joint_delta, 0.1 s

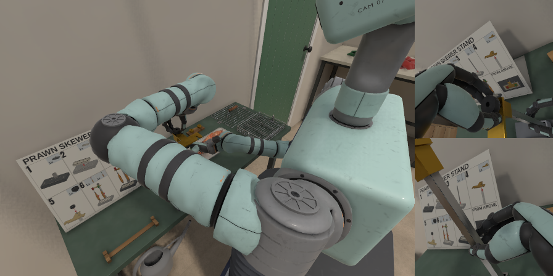R joints 9 18 -28 106 38 -32 76, 459 -21 154, 20 93 -31, 98 -21 0, 7, tips 13 30 105, 21 50 105, 5 50 105. L joints 94 28 -77 101 102 -122 150, 457 -15 297, 0 0 -100, -95 -31 0, 23, tips 13 -21 105, 20 -57 105, 5 -57 106. Torso joints 373. Base. Camera 38 400 727, 44 -64 -63, -83 -56 -2

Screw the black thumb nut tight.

R500500501501501499501493t502518493i499493498m500491496 L498500503500503494501498t500501500i500503500m500501500 B500500500
